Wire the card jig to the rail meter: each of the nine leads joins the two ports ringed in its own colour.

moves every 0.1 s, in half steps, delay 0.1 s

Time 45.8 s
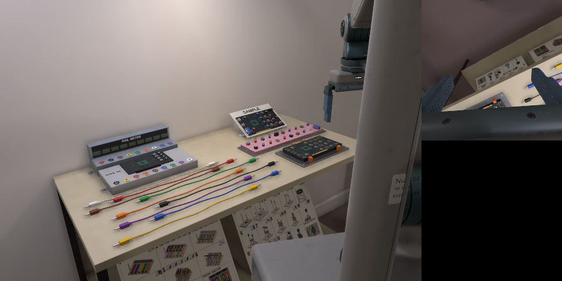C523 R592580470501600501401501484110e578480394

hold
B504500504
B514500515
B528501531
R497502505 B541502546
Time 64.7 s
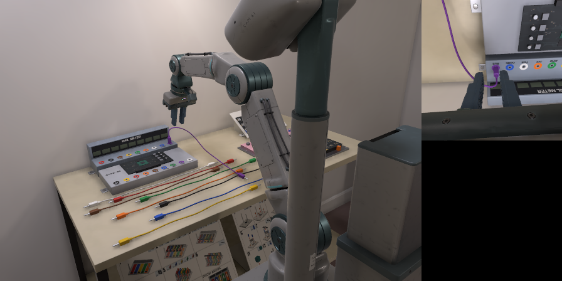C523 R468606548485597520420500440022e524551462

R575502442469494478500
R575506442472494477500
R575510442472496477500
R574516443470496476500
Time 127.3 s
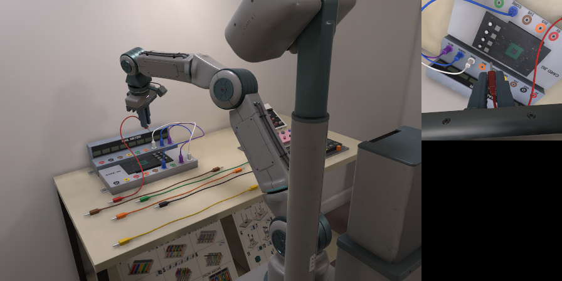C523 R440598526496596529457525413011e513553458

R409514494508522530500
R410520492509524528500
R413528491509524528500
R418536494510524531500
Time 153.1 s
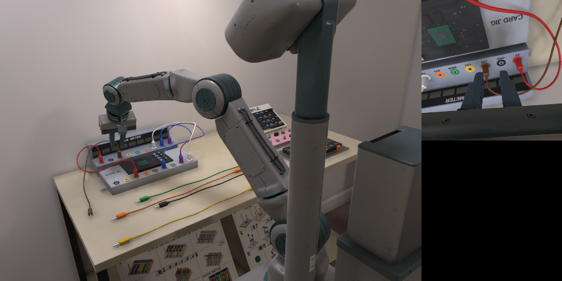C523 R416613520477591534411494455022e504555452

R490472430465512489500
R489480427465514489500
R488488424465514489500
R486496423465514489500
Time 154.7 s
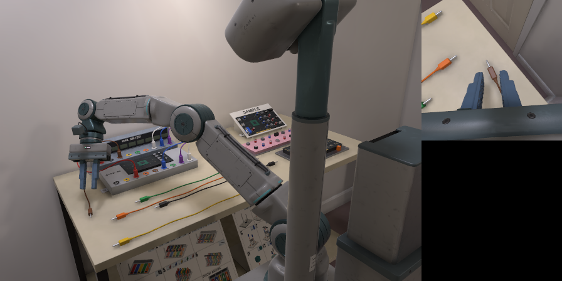C523 R407626466499579438400499500022e487576463

hold
R500498500500500500500
hold
hold
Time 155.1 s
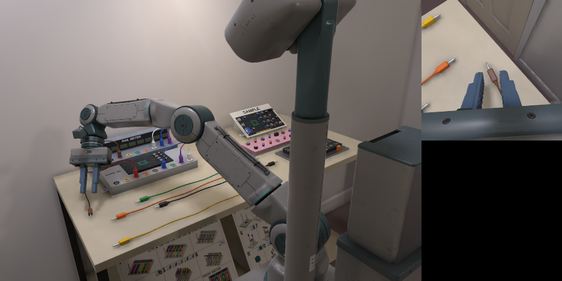C523 R407627465499577436400500501022e487577464

R499522490493502500505
R498544480486502501500
R498552480486502501500
R500544484490500501500
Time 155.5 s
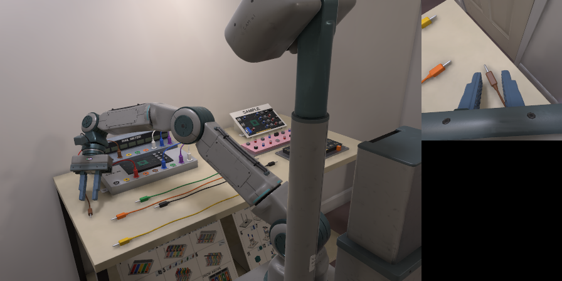C523 R407633462498573431400500502027e487578466

R501532491
R500522496
hold
hold
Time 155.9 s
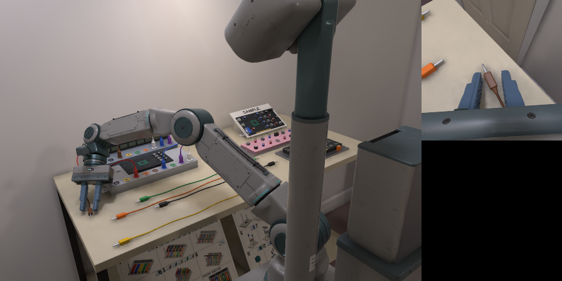C523 R407640460498570429400499502027e487580467

hold
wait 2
R500500500500500500473
hold
hold
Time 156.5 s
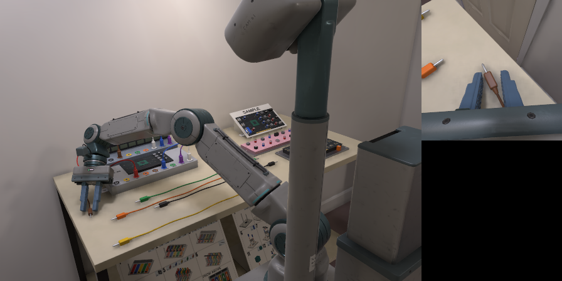C523 R407640460498571429400499502011e487580467

hold
R503488502507498500500
R506468506516494500500
R515454506525490501500
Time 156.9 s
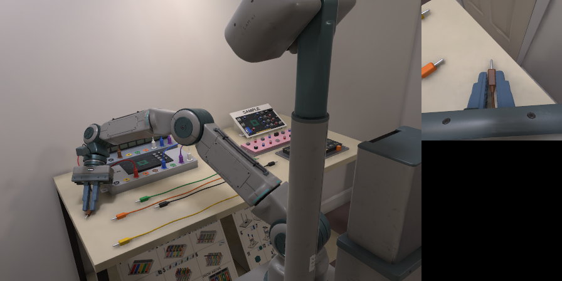C523 R407639461499572430400500501011e487580467

R528458511531488499500
R540462514534488501500
R547466518536486502500
R551470520536486502500
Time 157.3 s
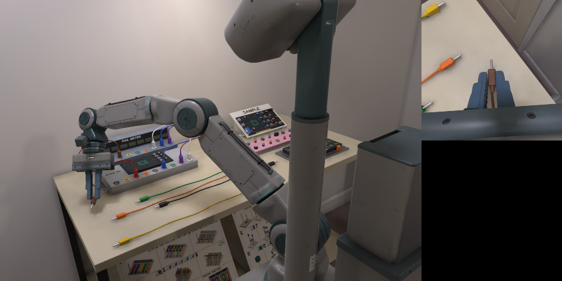C523 R412630463503585447400499494011e491569460

R550472522535486504500
R551472524535486504500
R549472528534486505500
R548476532534486505500
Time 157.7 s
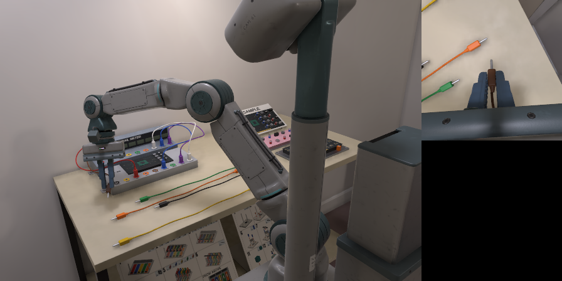C523 R423624468504596471401499483011e501557451

R548476537535488506500
R544478539534488508500
R541480544533486510500
R540484551533486510500
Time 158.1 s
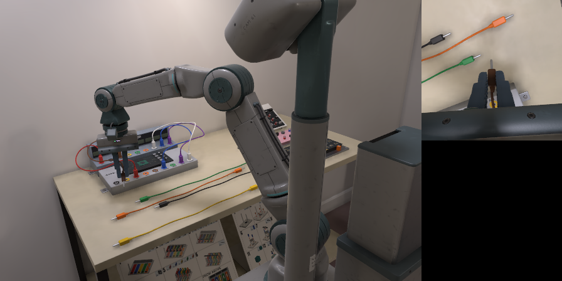C523 R433619475500600496404500474011e512547442

R536488553533488510500
R533490556533488510500
R529494558532486512500
R527496562531486513500
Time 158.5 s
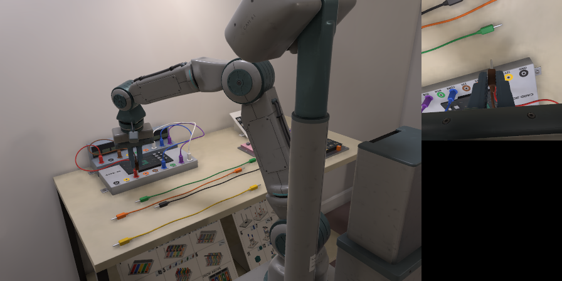C523 R441616487492598520407500464011e522542436

R524496562531488513500
R525496561533488514500
R523496560532486516500
R520506553532488516500
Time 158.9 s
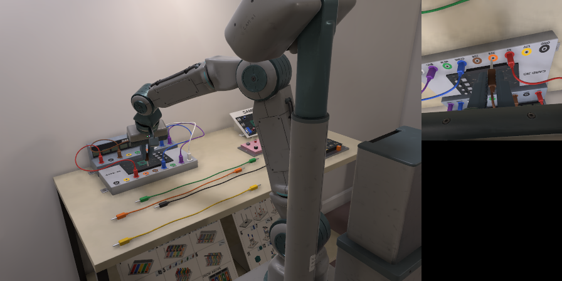C523 R446615500479589541411500455011e530539431

R515524546530488517500
R506536526526488515500
R502538513521492512500
R497528501512494507500
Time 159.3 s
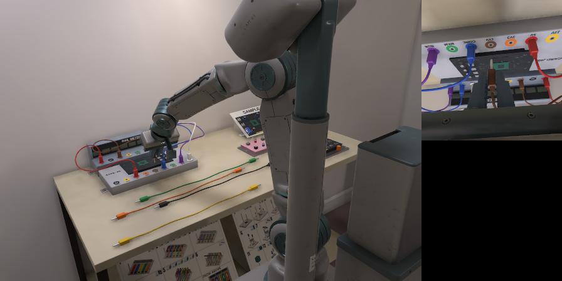C523 R449619509465575556415501447011e534538429

R498514499
hold
hold
hold
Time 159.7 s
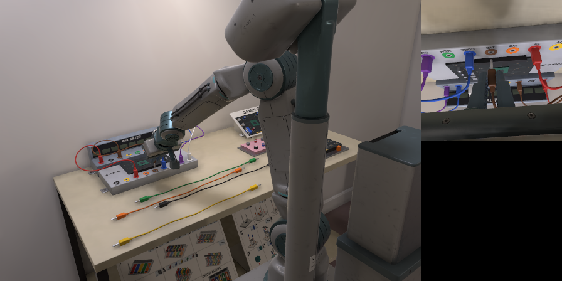C523 R449623509461571559417501444011e533538429

R501506498
R499514497
R499518497
R500514500
R500512500
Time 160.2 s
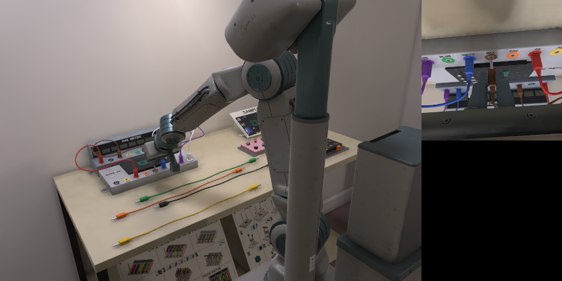C523 R449626509461571559417501444011e532538429

R500512500
R500508500
hold
R500502500499500502500
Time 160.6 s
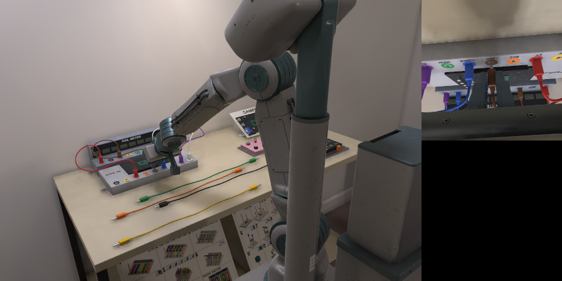C523 R449628509461571559417501444011e531539430

hold
R500502500500500500500
hold
hold
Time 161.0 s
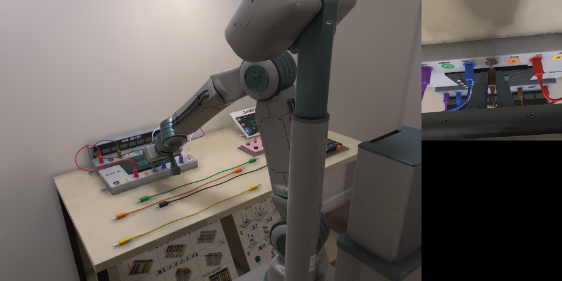C523 R449628509461570559417500444011e531539430

R500514500
R499526502
R497534505
R496532507
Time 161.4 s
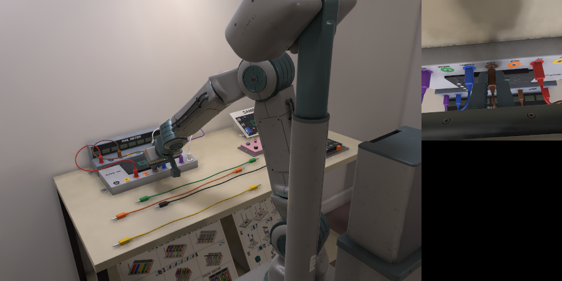C523 R449630509461570559417500444011e529539430

R497528505
R501526503
R502518501
R500510500
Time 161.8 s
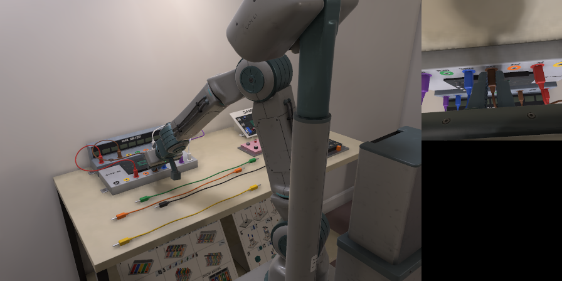C523 R449631509460569560417500444011e528539430

R502504501
R503500499
R503498499
hold
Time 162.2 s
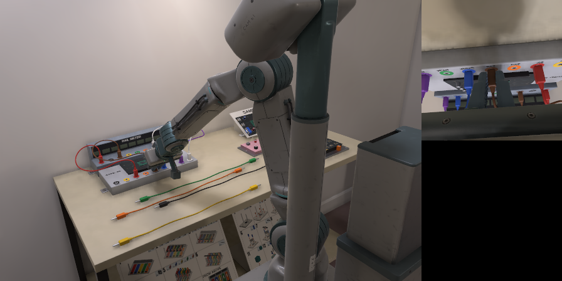C523 R449631509460570559417500444011e529539430

hold
R503498499500500500511
hold
hold
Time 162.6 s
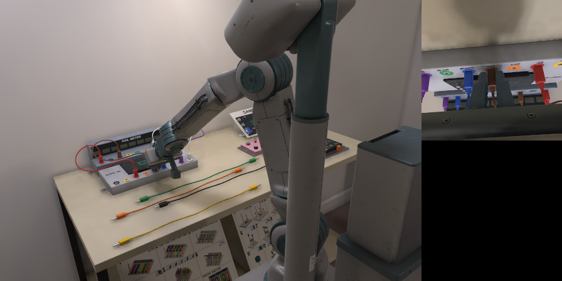C523 R449631509460570559417500444015e529539430

hold
R500498500498502499500
R507484492496504500500
R512472484490508501500
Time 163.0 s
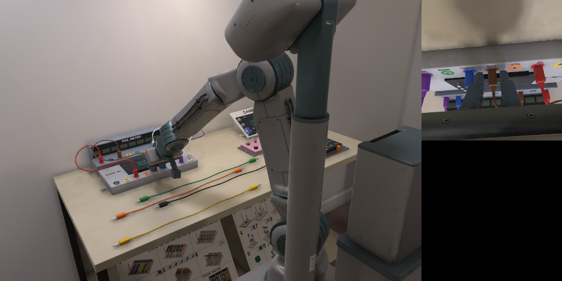C523 R449630509461571559417500445022e529539430

R513470477481514501500
R508480474471518502500
R504488470468520503500
R500492468466520503500
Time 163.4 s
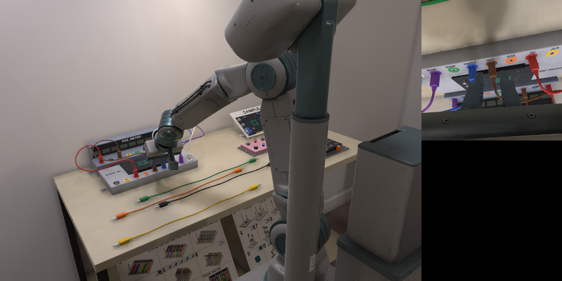C523 R451625505466578553412493453022e534538428

R495496465466520503500
R492500466467520504500
R490502465468522503500
R489504466468522503500
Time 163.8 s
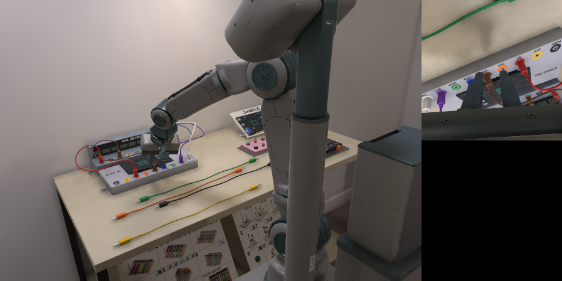C523 R451624497470588538407481470022e534538429

R489504466467520504500
R491502467467520504500
R491500467467520504500
R489500466469520505500
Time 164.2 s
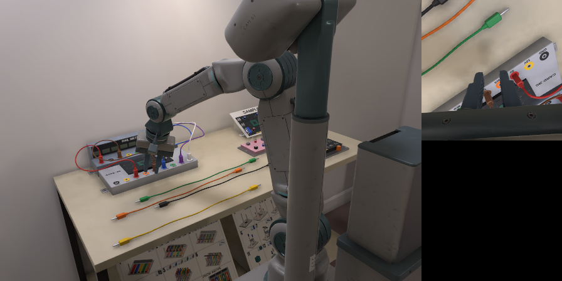C523 R449624490472594520404474490022e532539431

R490502465468522507500
R488500465467522506500
R488500465467520506500
R488500465469520505500
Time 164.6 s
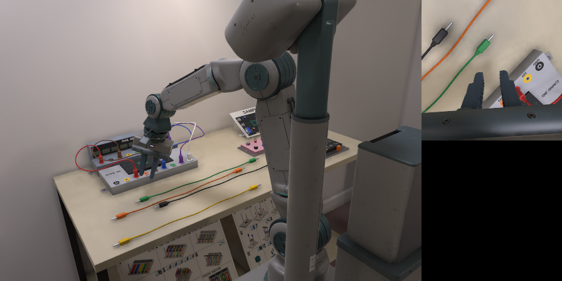C523 R447624483470595502405470513022e531539433

R489500466469520505500
R488500468468520507500
R488500468467520509500
R488498465470520508500
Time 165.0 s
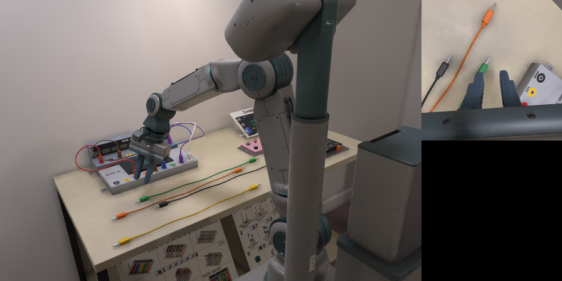C523 R444625475465592485410472533022e530540435

R487498467470520508500
R487498467470520508500
R488500468467522509500
R487498467467522509500
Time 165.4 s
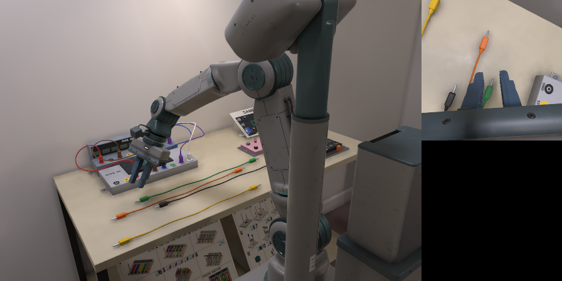C523 R441624468456585470418476553022e530540436

R486498469469520510500
R485500470469520510500
R488506472469520510500
R490512478471522511500
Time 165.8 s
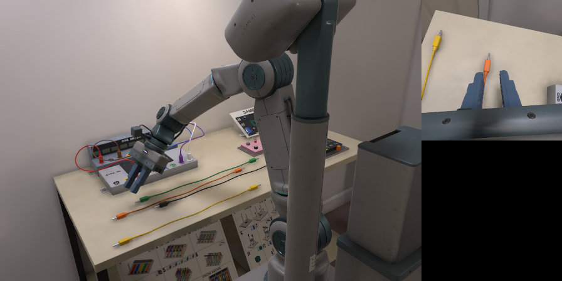C523 R438624461445573459429486569022e531540437

R492518486471522511500
R493520492472520509500
R497514498483512506500
hold
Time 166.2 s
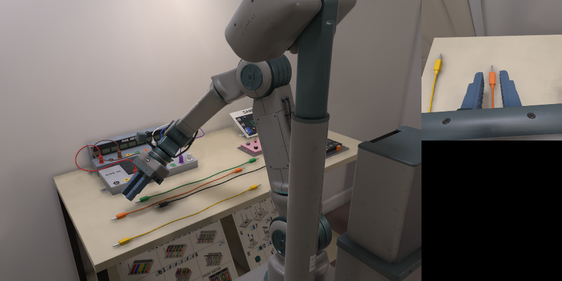C523 R436628458434559454442498581022e530541440

R501500498
hold
hold
hold
R489520491498500499500
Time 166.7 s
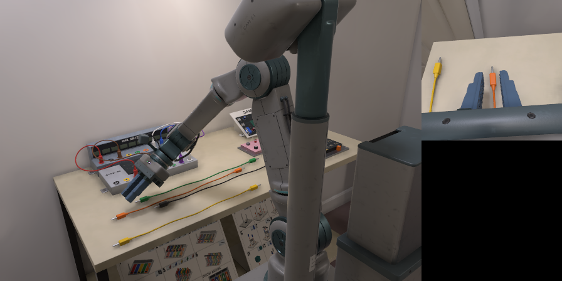C523 R436628457432557454443499582022e530541440

R478540485
R477548484
R485540489
R492530493
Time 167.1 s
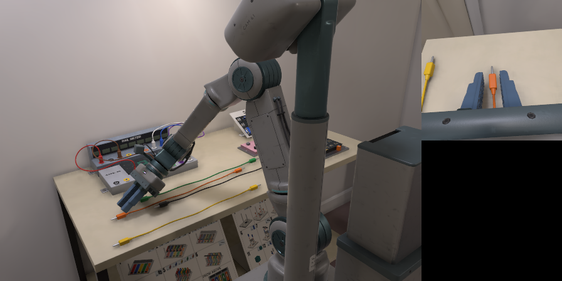C523 R432636455433557453443500582022e526543444

R495520497
hold
R500502500
hold
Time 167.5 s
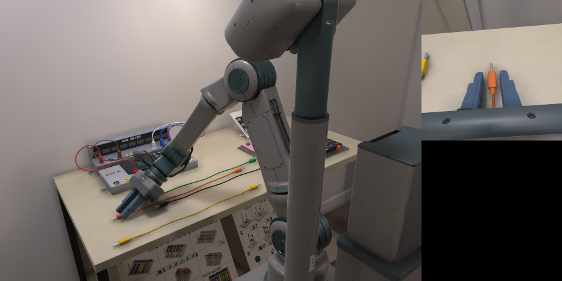C523 R431640454432557453443500582022e523545447

hold
R500500500500500500478
hold
hold
hold
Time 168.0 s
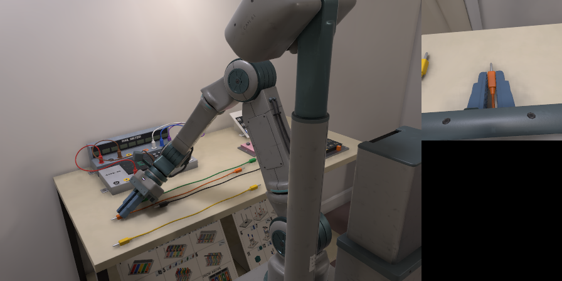C523 R431640454432557453443500582011e523545447

R502486501504498500500
R502464504511492497500
R504448514517484494500
R504442530523480492500
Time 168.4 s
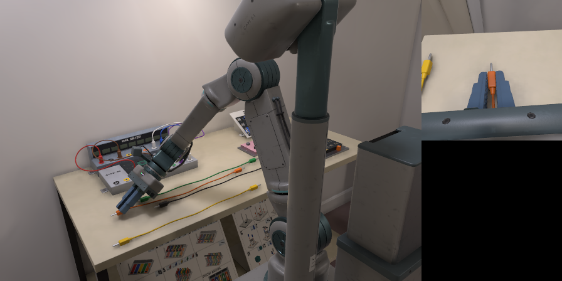C523 R432635455435561454440496580011e525543444

R505442544528478491500
R504444549528476491500
R504446553528478491500
R505448556528478491500
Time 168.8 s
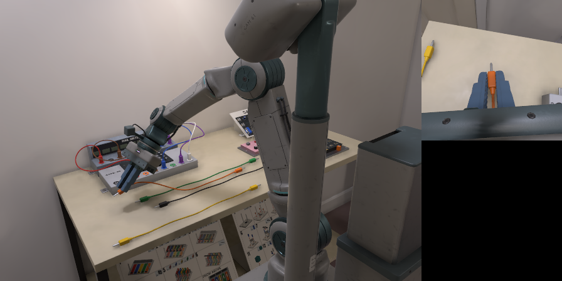C523 R433623464447573458427486567011e527542440

R504446553530476492500
R503450555530476492500
R504452558529478494500
R504454562529478494500
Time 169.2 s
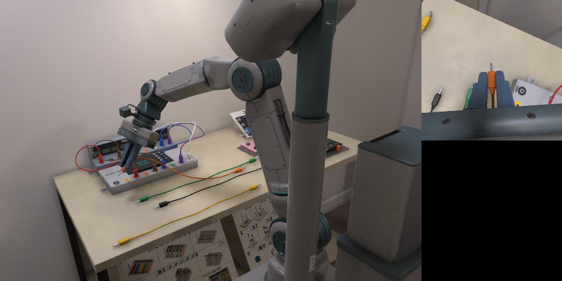C523 R434611476458585467416478549011e525542441

R503456566529478494500
R502462568529478494500
R503468571529478494500
R504472574529478494500
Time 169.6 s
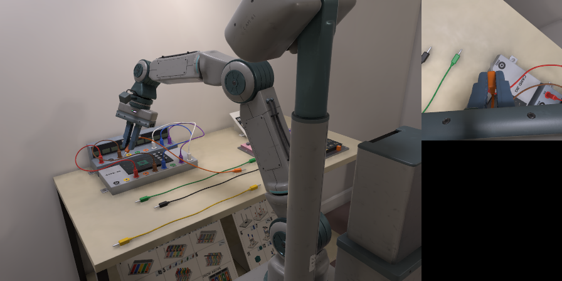C523 R434602490467592480408473529011e522545445

R502478577529476494500
R501484579531476495500
R502490582531478495500
R503494583531478495500
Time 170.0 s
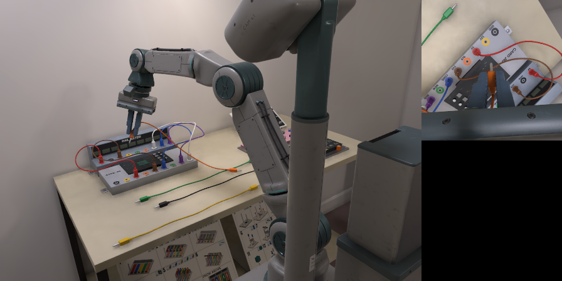C523 R435598507473596496404473507011e516549451

R502498584531478495500
R501502583530478496500
R502504582530478496500
R501506583532478497500
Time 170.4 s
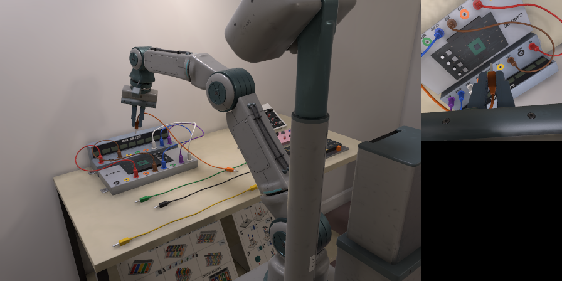C523 R435597525476596513404478485011e512553457

R500512581532478497500
R501520579532478497500
R501536563530478496500
R499554538530478496500
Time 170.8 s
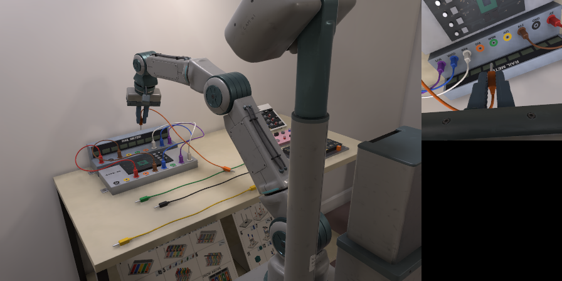C523 R435601542475592530407486465011e510557461

R499568518531478499500
R499570506529478498500
R501562503523482500500
R499550502516488500500
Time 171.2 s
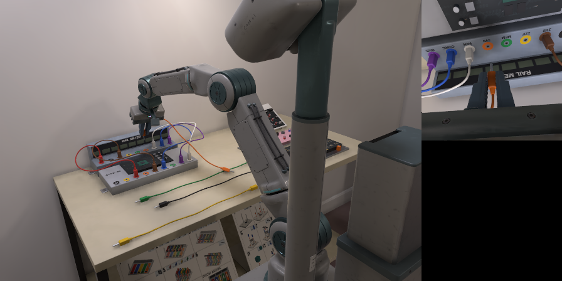C523 R435615546470584544414497449011e513554458

R500532500510492499500
hold
R501502498
hold
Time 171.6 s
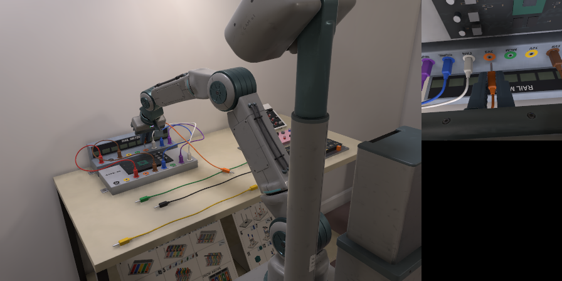C523 R434621546468582548417501444011e513553457

R500500500
R500504500
R502512501
R503516502
R503516502
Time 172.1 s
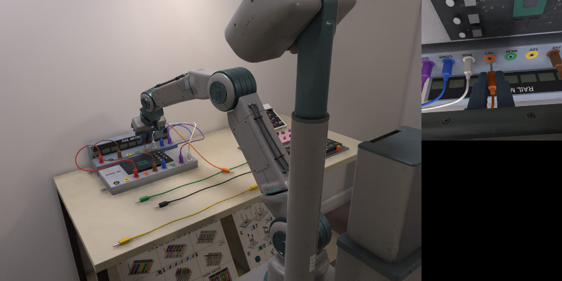C523 R434622546468582548417500444011e513553457

R502514501
R500514500
R500510500
R500506500500500500500
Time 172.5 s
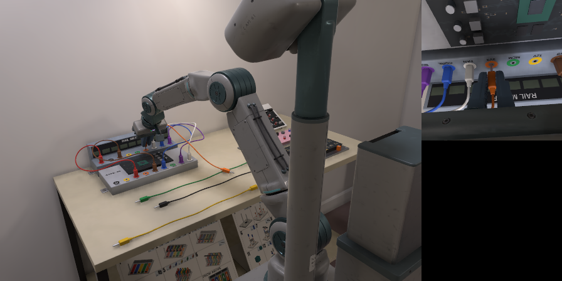C523 R435625546468581548417500444011e513553458

hold
hold
hold
R500514500
R499528502
